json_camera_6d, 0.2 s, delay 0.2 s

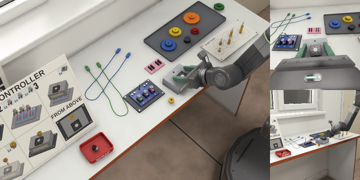R 180 -64 1522, -60 -9 79, 67 -59 44, 58. Camera 1980, 0 -60 -80
{"arm": {"position": [0.180, -0.064, 1.522], "rotation": [-0.426, -0.802, -0.419, 0.674, -0.591, 0.444], "gripper": 0.058}}

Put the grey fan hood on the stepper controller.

{"arm": {"position": [0.179, -0.062, 1.527], "rotation": [-0.428, -0.799, -0.422, 0.672, -0.594, 0.443], "gripper": 0.018}}
